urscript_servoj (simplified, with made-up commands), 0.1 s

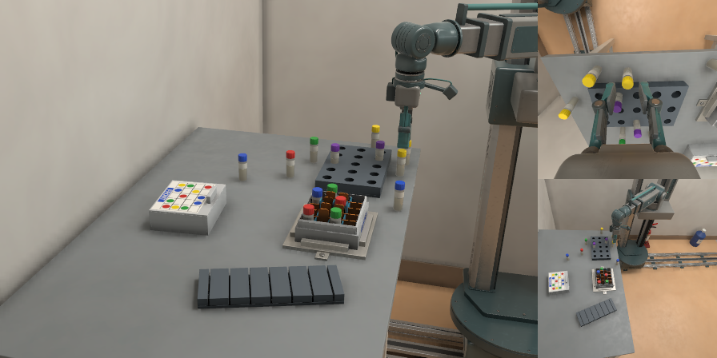R joints 48 94 42 45 0 -94 -136, 415 -404 94, 0 0 -100, 100 -3 0, 36. Torso joints 642. Base. Camera 1861 -372 635, -88 -22 -41, -24 97 0
servoj([0.8358, 1.6436, 0.042, 0.045, -0.0015, -1.6481, -2.3772])
rq_move(159)
set_torso([0.642])
set_base([0.000, 0.000, 0.0000])

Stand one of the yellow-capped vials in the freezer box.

servoj([0.8357, 1.6200, 0.043, 0.045, -0.0016, -1.6238, -2.3772])
